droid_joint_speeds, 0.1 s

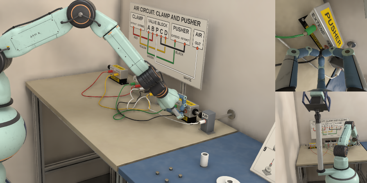R joints 31 49 83 -87 -23 128, 652 -311 49, 71 -2 -71, 33 -87 36, 11, tips 0 -14 133, 11 5 131, -12 8 133. Torso joints 278. Base. Camera -341 -1431 671, 53 78 -34, 83 -55 4

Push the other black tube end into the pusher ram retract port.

[0.01, 0.02, -0.03, -0.02, 0.00, 0.01, 1.00, 0.000, 0.000, 0.000, 0.000, 0.000, 0.000, 0.000, 0.000, 0.000, 0.000, 0.000, 0.000, 0.00]
